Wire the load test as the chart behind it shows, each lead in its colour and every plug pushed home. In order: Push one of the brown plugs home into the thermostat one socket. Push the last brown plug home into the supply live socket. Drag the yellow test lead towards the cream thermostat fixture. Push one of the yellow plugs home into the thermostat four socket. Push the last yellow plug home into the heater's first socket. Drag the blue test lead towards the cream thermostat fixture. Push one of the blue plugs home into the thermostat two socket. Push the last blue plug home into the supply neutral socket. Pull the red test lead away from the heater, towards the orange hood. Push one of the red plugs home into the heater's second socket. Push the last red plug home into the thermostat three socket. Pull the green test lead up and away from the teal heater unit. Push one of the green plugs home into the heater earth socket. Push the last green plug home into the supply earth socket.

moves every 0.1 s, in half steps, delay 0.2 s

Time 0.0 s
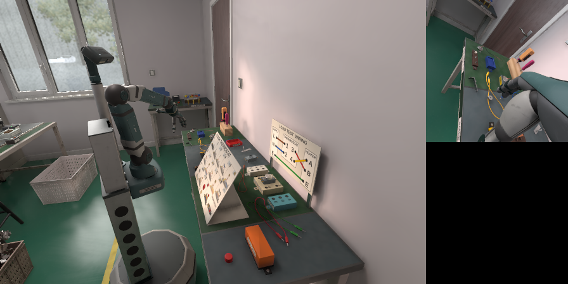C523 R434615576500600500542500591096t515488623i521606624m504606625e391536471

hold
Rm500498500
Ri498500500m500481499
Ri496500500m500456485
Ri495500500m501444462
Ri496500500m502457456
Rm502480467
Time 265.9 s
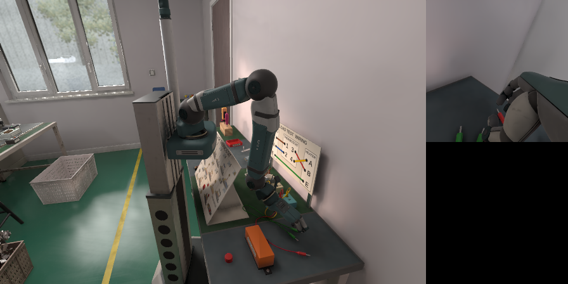C523 R574654388546588506539486409012t517528606i518566608m506543575e536523410

R483528455520532481500
R489518470511520487500
R492510483505510495500
hold
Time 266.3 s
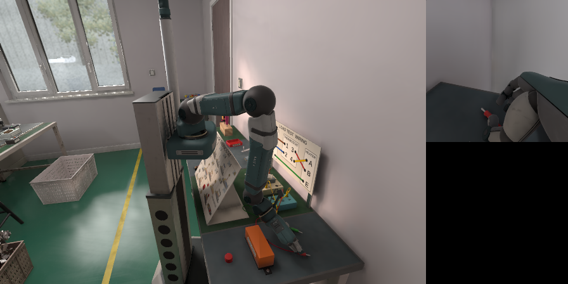C523 R571661377563578506510499401012t517528606i518566608m506543575e533534402

hold
R500500500
R502502500t499497500i499503500
R510514500499494506500
R516526498497488513500t500498500
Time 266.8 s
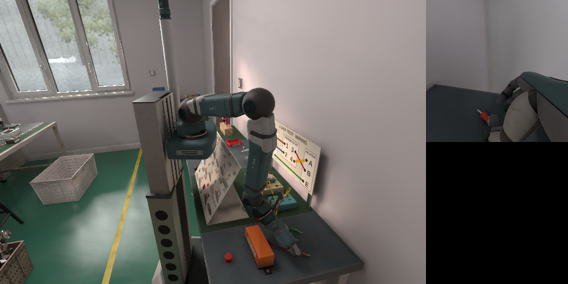C523 R570662376564577505508500400012t517528606i518566608m506543575e533535400

R516532498499490513500
R512532499500492508500
R508530500
R504524501
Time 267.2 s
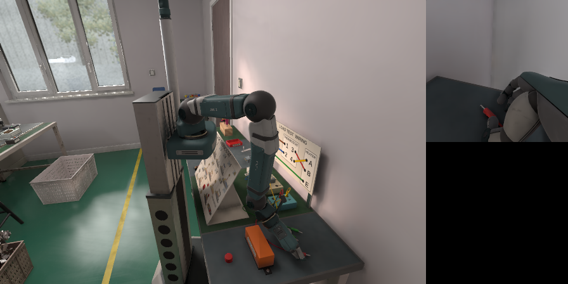C523 R573667375558581508513500401016t517525606i517569608m506543575e534538401

R502514501
hold
hold
Rt500504501i500496501
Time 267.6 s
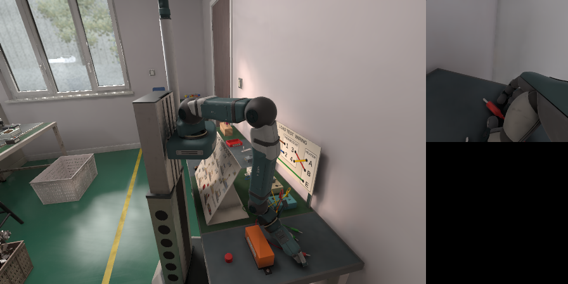C523 R574671375557582509515500401016t517525606i517569607m506543575e535542401

hold
Ri500495500
Rt500503500i501495500
Ri501495500
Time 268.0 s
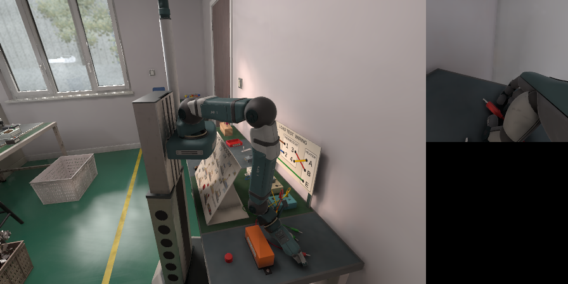C523 R574671375557582508515500401012t518528607i517567608m506543574e535542401

Rt499498500i500495500
Rt499497500i500495500
Ri500495500
hold
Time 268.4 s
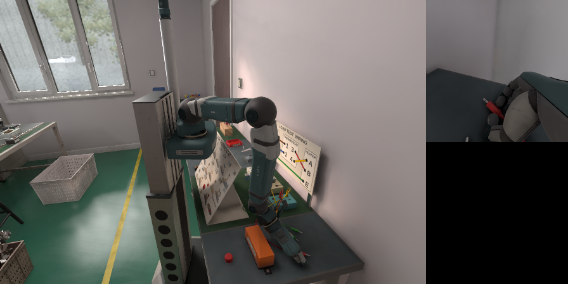C523 R574671375557582509515500401009t518529606i518563608m506543574e535542401

Ri501495500
R499504502i501495500
hold
Ri500495500
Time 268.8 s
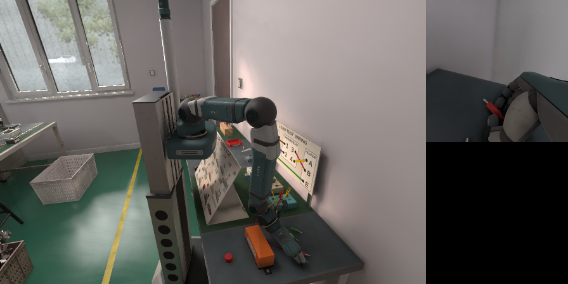C523 R574671375557582509515500401008t518528606i519558608m506543574e535542401

Ri500495500
hold
Rt500501500i500499499m500501499
Rt500504499i501498498m500500497
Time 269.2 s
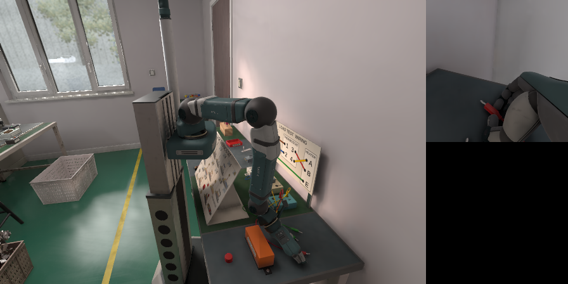C523 R574671375557582509515500401006t518527606i519554608m506543574e535542401

hold
Rt500504499i501497498m500500497
Ri500496499m500500497
Rm500500497
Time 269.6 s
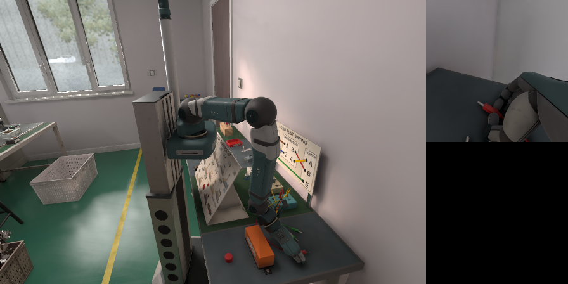C523 R574672376557582509515500401003t518530605i519553607m506543572e535542401

Rt499502500m500500497
Rm500500497
hold
Rm500500497
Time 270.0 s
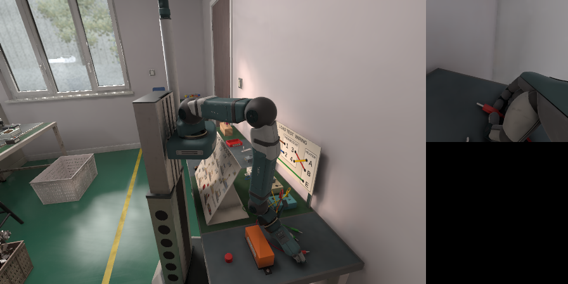C523 R574671375557582509515500401002t518531606i519553608m506543568e535542401

hold
Rm500500497
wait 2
Rm500502499
hold
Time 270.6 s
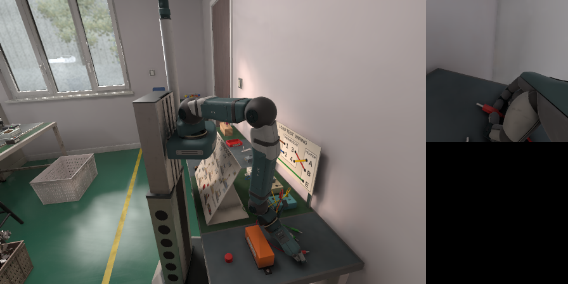C523 R574671375557582509515500401001t518532606i519553608m506543563e535542401

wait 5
R500486500t500504498i501493496m500500501
R500466502499498502500t500508496i502490494
R503446512493490506500t501506497i502491494
R504438526486480511500t500501499i501494496m500500499
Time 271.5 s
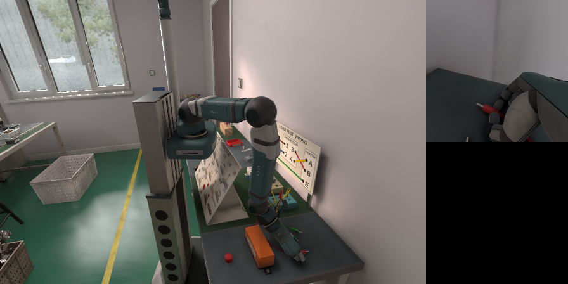C523 R574670375557582509515500401002t518532606i519553608m506545563e535541401

R510444543478466520500t500499499i501494496
R516454558469452526500t500501499i501493496
R522458567465446527500t500503498i501493495
R525460570465444527500t501505497i502492495
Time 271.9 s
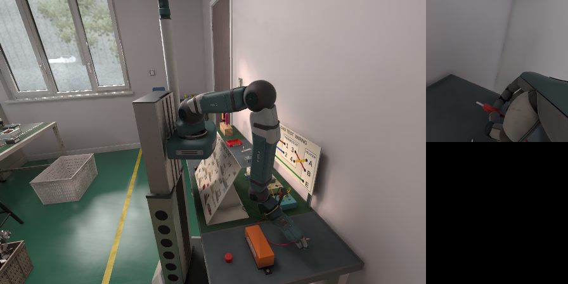C523 R574659380548587508530492405001t518533606i519553608m506545563e535529405

R525460572463444525500i502491494
R526462576462442523500t500506496i502489493
R527464580462442521500
R523468583461442519500t500505496
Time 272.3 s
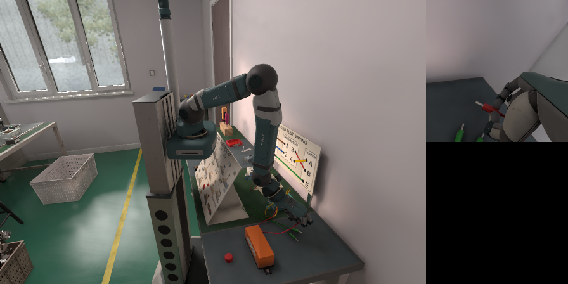C523 R578650394528596498568479429001t518534606i521554609m506545562e538518415

R520472588460442515500
R517474592460442513500
R516478595459442510500
R513482600461442507500
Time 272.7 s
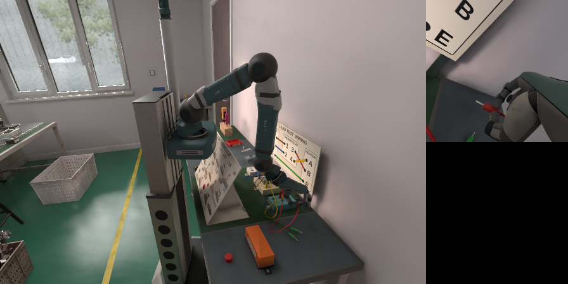C523 R582643410518596479593476472000t518534606i520554609m506545562e540511428

R506486605460442505500
R500488607459442501500
R497492610459440499500
R495494612458440497500
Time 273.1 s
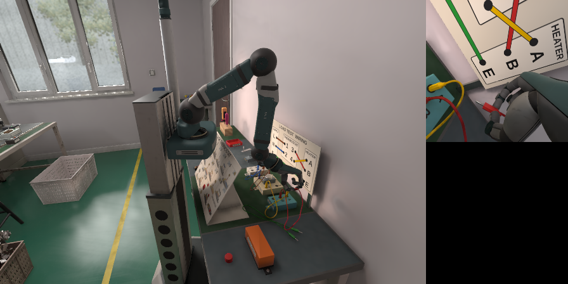C523 R585639430526588460596481521000t518534606i520554609m506545562e543508442

R492496609462444495500
R488502599465450492500
R488520579474460494500
R490536556481472496500
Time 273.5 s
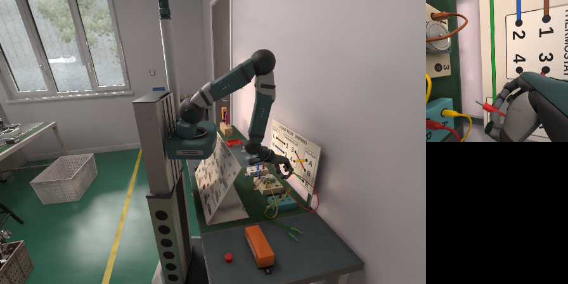C523 R585637452547573450577493563000t518534606i520554609m506545562e546509458

R493544532489484498500t501503497i500490493
R493544516496492499500t501500499i500493495
R494540510t501499499i499494496
R497534505500498500500
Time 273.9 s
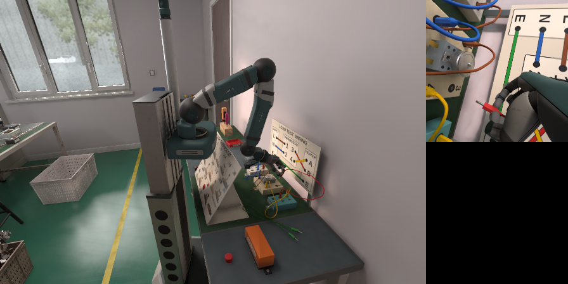C523 R583643465560564452561502579000t518534606i521554609m506545562e551518467

R499520502
hold
hold
hold
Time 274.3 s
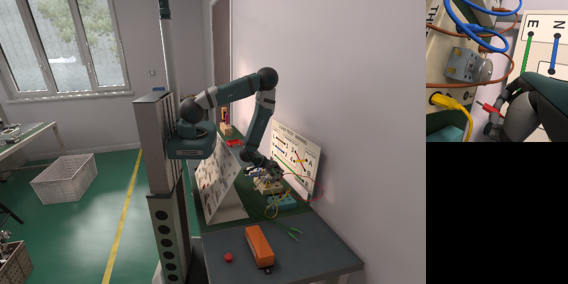C523 R583649466561563452560503580002t518532606i520553608m506545562e554526469

hold
R497512503501500504500
R493522506500500508500
R495516503
R499504502500500502500
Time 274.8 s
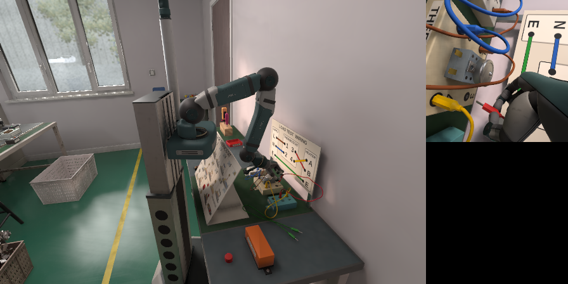C523 R582650466560564452560503580002t518532606i519553608m506545562e554526469

hold
hold
hold
R500504498
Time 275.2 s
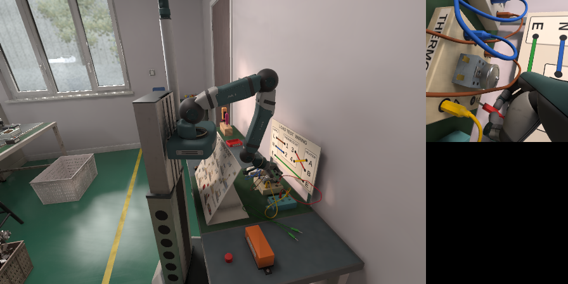C523 R582653467559566453559505580002t518532606i519553608m506545562e554527469

R500508498
R500508500
R500506500
R500504500
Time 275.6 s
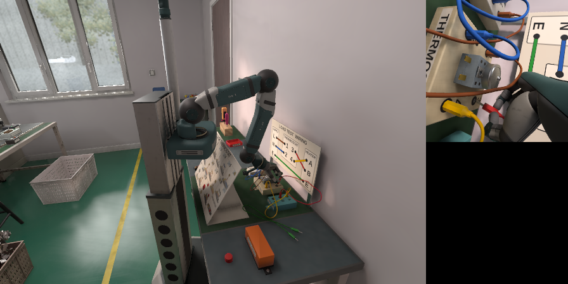C523 R582653467559566453560505580002t518532606i519553608m506545562e555528469

R500504500
R500506500
R500506500
hold
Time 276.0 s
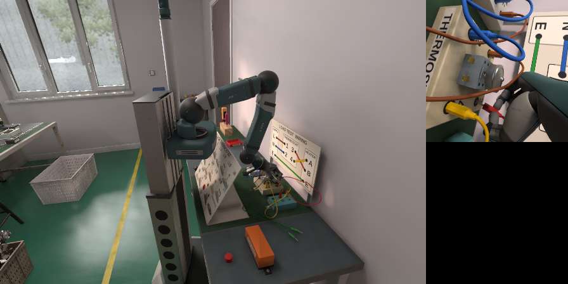C523 R582655467559566453559505580002t518532606i519553608m506545562e555529469

hold
Rt501503499
R500500500498500499500t501504498i501494496
Rt501505497i501493495
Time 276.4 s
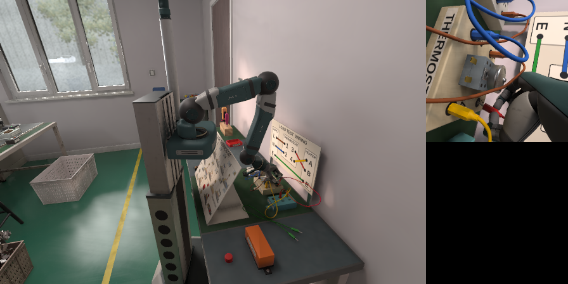C523 R582655467559566453559505580002t518532606i519553608m506545562e555530469

R500502498500500500500t501505497i502491494
R500502500500500500500t500501498i501493496
R498500500t501502497i502492495
R495500503t501504497i502491495
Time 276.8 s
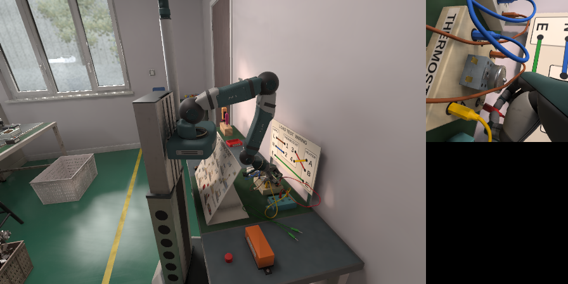C523 R582655467559565453559505581001t518534606i519553608m506545562e555530470

R493500504500498498500t501505497i502491494
R491500504t500506496i501489492
R491502504500498500500
R493502504500500502500
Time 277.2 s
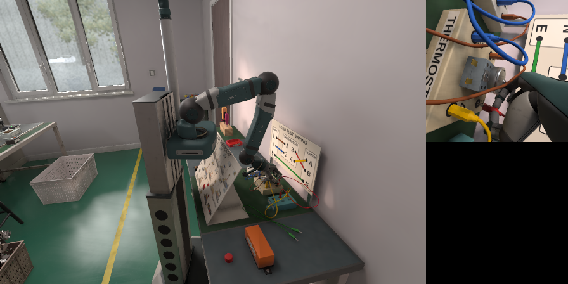C523 R581655467560565453558505581001t519534606i521554609m506545562e555531470

R495504503506504507500i502489492
R498506500512510516500
R500506500518516523500
R500506498520522526500
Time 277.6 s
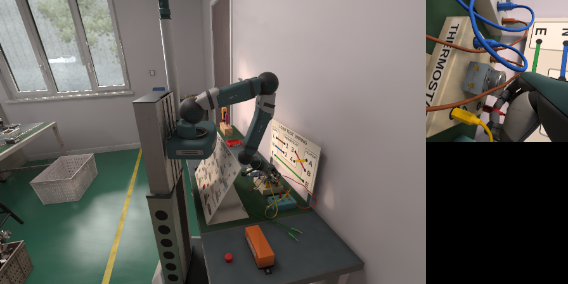C523 R580655468559566454559504581001t518534606i519554609m506545562e555530471

R499508496522524526500
R499508496520524524500
R500506498512516516500
Rt501509495i500486492
